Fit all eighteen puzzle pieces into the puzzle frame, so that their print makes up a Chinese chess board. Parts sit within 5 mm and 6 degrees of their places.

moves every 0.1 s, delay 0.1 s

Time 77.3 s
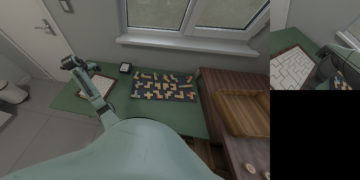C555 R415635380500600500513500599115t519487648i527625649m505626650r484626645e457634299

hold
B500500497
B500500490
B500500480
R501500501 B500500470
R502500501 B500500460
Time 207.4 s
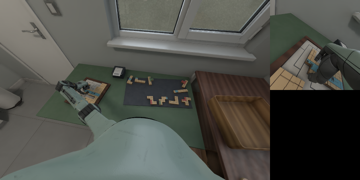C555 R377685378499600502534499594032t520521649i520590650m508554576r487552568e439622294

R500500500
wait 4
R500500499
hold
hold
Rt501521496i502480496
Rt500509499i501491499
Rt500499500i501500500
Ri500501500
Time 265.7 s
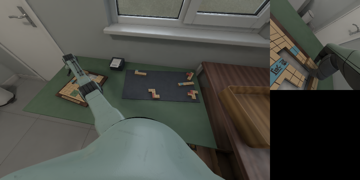C555 R365652408512593533407500536010t521536649i521577650m508554576r487551568e443600316

R500504500
R499503500
R499502500
R500502500500499500500
hold
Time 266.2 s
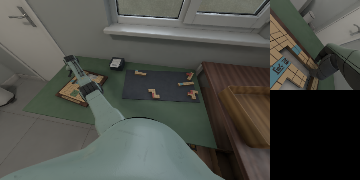C555 R365654408512593534406499535011t521536649i521576650m508554576r487551568e443600317

hold
Rt501517495i502484495
Rt500506499i501494499
Rt500499500i500501500
hold
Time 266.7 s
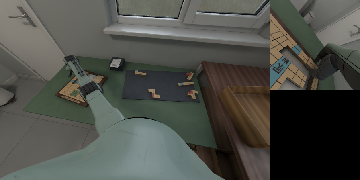C555 R365654408511593534406499534012t521534649i521576650m508554576r487551568e443600317

Ri500501500
Rt500500499i500502500
Rt500498499i499504500
Rt500496499i499507500m500499503r500499503
Rt499496500i499508500m500497505r500498507
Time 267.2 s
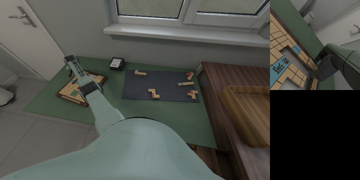C555 R365654408511593534406499534016t521531648i520578650m508554576r487551568e444600317

Rt499498500i499507500m500499509r500497508
Ri499505500m500499509r500498508
Rm500500504
Rt500501500i500502501m500500503r500500503
Rm500500503r500500502
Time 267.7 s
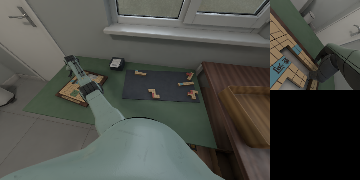C555 R365654408511593534406499534021t520529648i520586650m508552586r487548578e444600317

R500499500i500501501
R500492500i500500501m500501502
R500482500i500499500
R502469500500501500500i500497499
R506461500500502500500i500497499
R515461500499506500500
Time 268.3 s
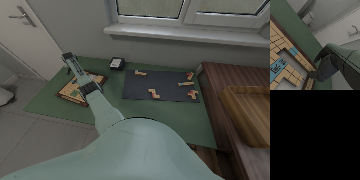C555 R366647408512593534406499534020t520530648i520585650m508552589r487548580e444600316

R525469500498510500500
R537482500497514501500i500499500
R547493500496517502500
R555499500496520502500
R558500500496522502500
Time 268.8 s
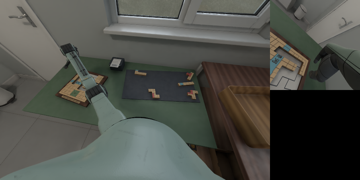C555 R385633407516595526417499556019t520530648i520583650m508552589r487548580e452612315

R560501500496522502500
R560501500496522502500
R560501500496523502500
R561501500497523503500
R561501499497522503500
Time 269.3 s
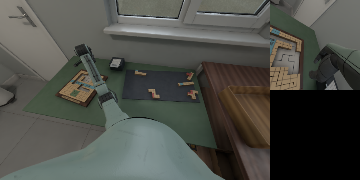C555 R414633407518597514444499583019t520530648i520583650m508552589r487548580e462623314

R561500499497522503500
R561500500498523503500
R561501500498523503500
R561501499498522504500
R562500499499522504500
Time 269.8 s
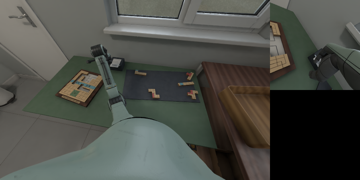C555 R447633406514599503483499598019t520529648i520583650m508552589r487548580e475630313

R562500499500522503500
R561501499500522503500
R561501499500523504500
R561501499501523504500
R562500498501522503500
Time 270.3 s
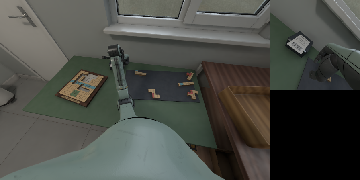C555 R483633404504600499529500596019t520530648i520583650m508552589r487548580e491635313

R561500498501522503500
R561500498502522503500
R561500498502522503500
R560500498503522503500
R560500497503522503500
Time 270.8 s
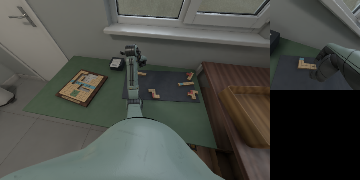C555 R513633403497600502562500578019t520530648i520583650m508552589r487548580e502636314

R560500497503522502500
R560500498503522502500
R559500498504522502500
R559500497504522501500
R559500496504522500500
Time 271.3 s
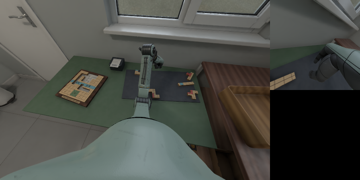C555 R546633402494599510589501546019t520530648i520583650m508552589r487548580e515634315

R558500497504521500500
R558500497505522500500
R559500497505522500500
R559500497505522499500
R558500498504522499500
